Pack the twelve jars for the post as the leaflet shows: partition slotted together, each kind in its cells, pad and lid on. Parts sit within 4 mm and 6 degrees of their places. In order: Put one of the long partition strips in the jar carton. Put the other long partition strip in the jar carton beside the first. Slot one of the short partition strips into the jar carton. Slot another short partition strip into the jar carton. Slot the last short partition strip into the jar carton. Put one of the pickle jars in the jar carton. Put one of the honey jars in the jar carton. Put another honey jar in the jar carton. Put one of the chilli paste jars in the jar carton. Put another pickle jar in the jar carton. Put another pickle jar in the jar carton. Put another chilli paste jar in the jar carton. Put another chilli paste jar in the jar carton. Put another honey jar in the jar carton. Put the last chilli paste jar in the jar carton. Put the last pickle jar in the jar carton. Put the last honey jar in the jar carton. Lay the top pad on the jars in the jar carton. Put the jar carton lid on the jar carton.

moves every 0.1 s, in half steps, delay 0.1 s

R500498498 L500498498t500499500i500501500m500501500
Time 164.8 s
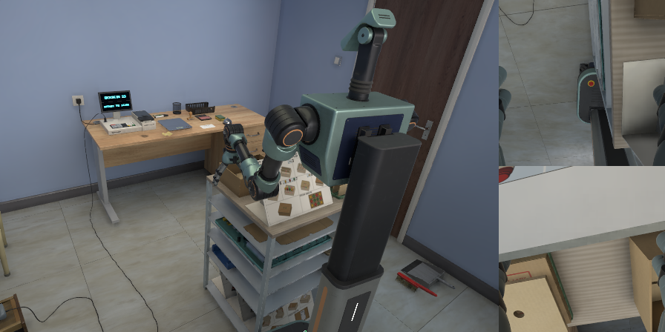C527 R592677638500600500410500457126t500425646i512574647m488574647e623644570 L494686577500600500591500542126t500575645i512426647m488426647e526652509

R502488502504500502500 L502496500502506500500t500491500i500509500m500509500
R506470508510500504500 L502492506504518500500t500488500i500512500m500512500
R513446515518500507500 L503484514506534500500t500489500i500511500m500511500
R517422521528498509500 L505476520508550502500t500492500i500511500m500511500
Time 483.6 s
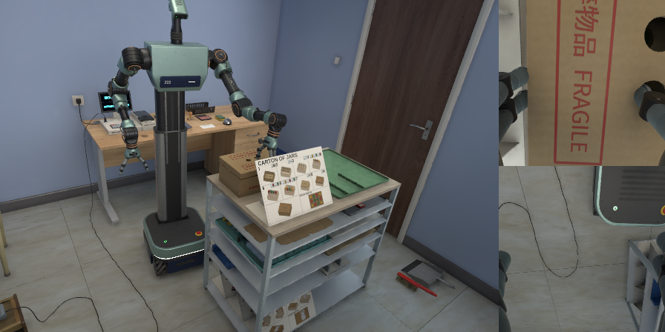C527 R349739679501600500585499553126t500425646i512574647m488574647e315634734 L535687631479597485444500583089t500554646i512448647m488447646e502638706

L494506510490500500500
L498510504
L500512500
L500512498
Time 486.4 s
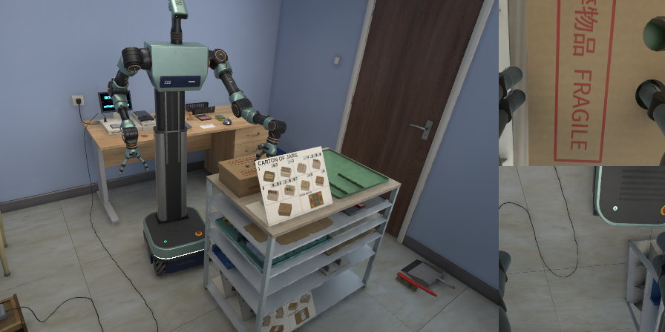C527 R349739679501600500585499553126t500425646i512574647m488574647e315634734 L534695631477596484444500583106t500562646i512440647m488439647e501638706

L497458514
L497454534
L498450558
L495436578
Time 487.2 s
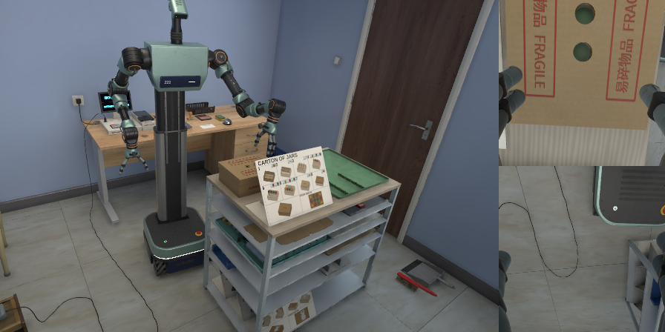C527 R349739679501600500585499553126t500425646i512574647m488574647e315634734 L533671654478596484443501582106t500562646i512440647m488439647e510642729

L497476528
hold
L498496502
hold
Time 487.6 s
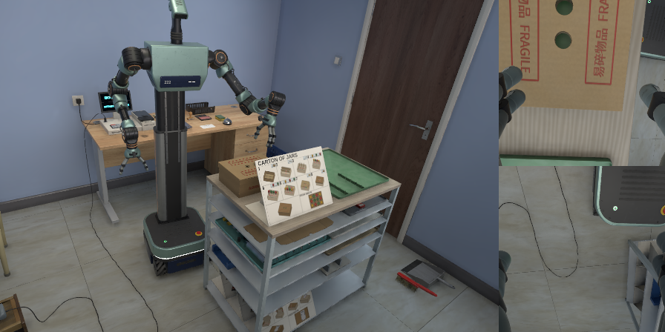C527 R349739679501600500585499553126t500425646i512574647m488574647e315634734 L533667659477596484443500582106t500562646i512440647m488439647e512641733

hold
L500498502
hold
hold
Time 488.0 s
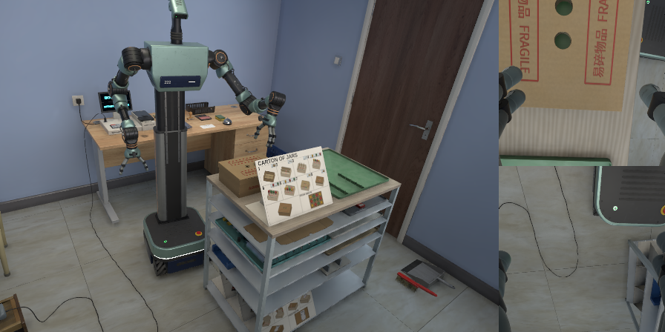C527 R349739679501600500585499553126t500425646i512574647m488574647e315634734 L533667659477596484443500583106t500562646i512440647m488439647e512641733

hold
hold
hold
hold
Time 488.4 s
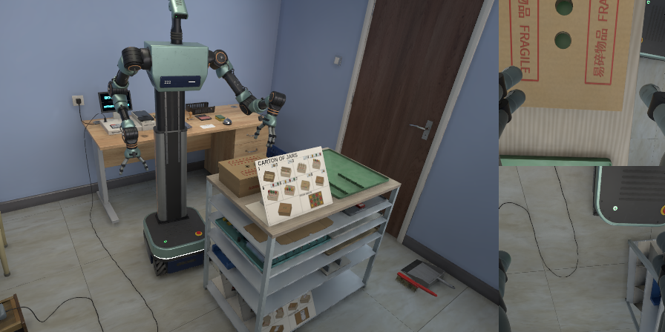C527 R349739679501600500585499553126t500425646i512574647m488574647e315634734 L533667659477596484443500582106t500562646i512440647m488439647e512641733

hold
hold
hold
hold
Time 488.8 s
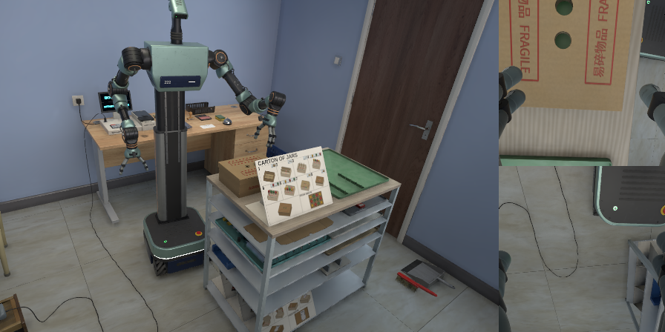C527 R349739679501600500585499553126t500425646i512574647m488574647e315634734 L533667659477596484443500582106t500562646i512440647m488439647e512641733

done
